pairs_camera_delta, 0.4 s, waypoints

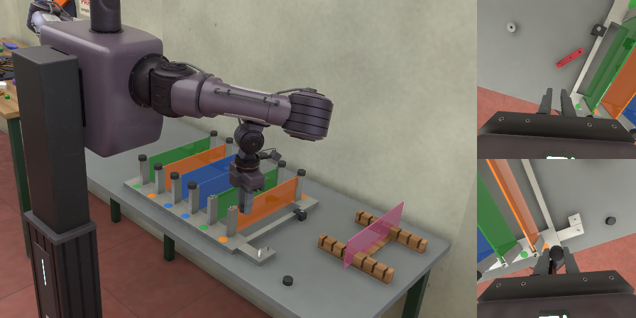R 17 133 1442, -5 90 44, 51 40 -76, 26. L -365 -130 1847, -6 90 44, 87 26 -41, 16. Base. Camera 891, 6 -90 -44

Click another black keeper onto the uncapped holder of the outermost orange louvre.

R: position x=-35 y=-15 z=+30 rotation rx=+0.8 ry=-12.7 rz=-5.7 grip=-26 | L: position x=+0 y=+0 z=+1 | base forward=+0 left=+0 turn_left=+0.0
